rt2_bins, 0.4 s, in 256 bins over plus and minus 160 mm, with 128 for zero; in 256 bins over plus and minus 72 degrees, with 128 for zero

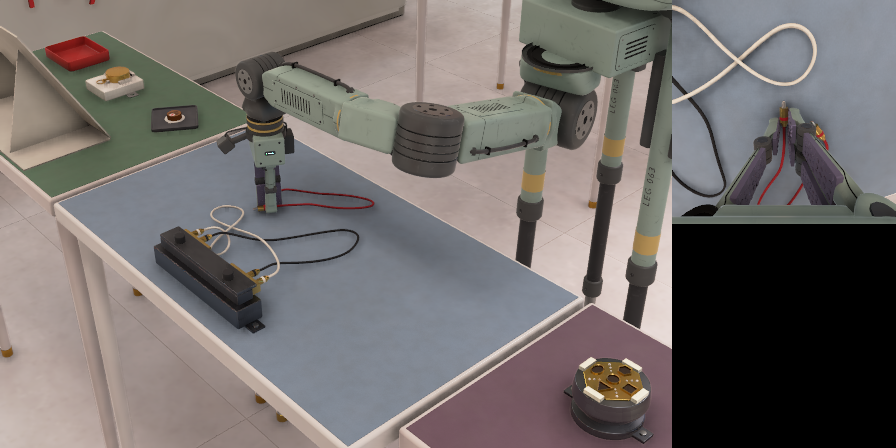R 626 -298 21, 0 0 -100, -42 -91 0, 9. Base. Camera 1411 983 938, -49 -68 -54, -80 60 -2

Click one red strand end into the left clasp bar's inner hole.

0 135 144 157 118 116 134 255 128 128 128
